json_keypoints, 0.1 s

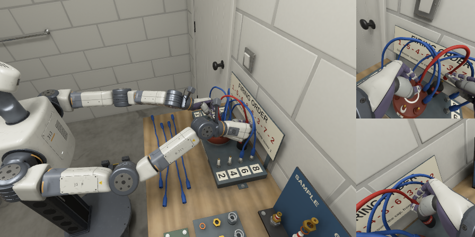R 910 -164 1018, 67 59 -45, 66 -75 0, 2, tips 13 36 124, 16 60 126, 7 45 62, -10 43 56, -22 42 51. L 827 -64 995, 51 -60 -61, -76 -65 0, 2, tips 14 -34 125, 17 -57 125, 7 -45 62, -10 -43 56, -22 -42 51. Base. Camera 552 -660 1580, 11 74 -67, 97 -24 -10
{"right": {"points": [828.9, -234.8, 1071.7, 902.4, -156.0, 1017.8, 916.8, -172.6, 1017.7], "thumb": [13.1, 35.8, 123.8], "index": [16.1, 60.4, 125.8], "middle": [6.8, 45.2, 62.2], "ring": [-9.8, 43.4, 55.6], "little": [-21.8, 42.0, 50.7]}, "left": {"points": [765.0, 8.4, 1068.1, 818.2, -70.8, 994.6, 835.0, -56.4, 994.5], "thumb": [13.6, -33.7, 124.5], "index": [17.0, -56.6, 125.4], "middle": [6.8, -45.2, 62.2], "ring": [-10.3, -43.0, 55.9], "little": [-22.0, -41.7, 50.8]}, "base": [0.0, 0.0, 0.000]}

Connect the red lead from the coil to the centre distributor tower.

{"right": {"points": [822.5, -234.1, 1065.8, 896.7, -156.1, 1011.8, 909.8, -171.2, 1011.7], "thumb": [17.1, 52.8, 117.8], "index": [19.1, 40.4, 118.8], "middle": [6.8, 45.3, 62.2], "ring": [-9.9, 43.6, 55.4], "little": [-21.4, 42.0, 50.7]}, "left": {"points": [767.2, 12.0, 1066.2, 821.1, -66.6, 992.6, 836.3, -53.5, 992.5], "thumb": [17.6, -52.7, 117.5], "index": [19.0, -39.6, 118.3], "middle": [6.8, -44.9, 62.9], "ring": [-10.4, -43.3, 55.8], "little": [-21.5, -41.4, 51.2]}}
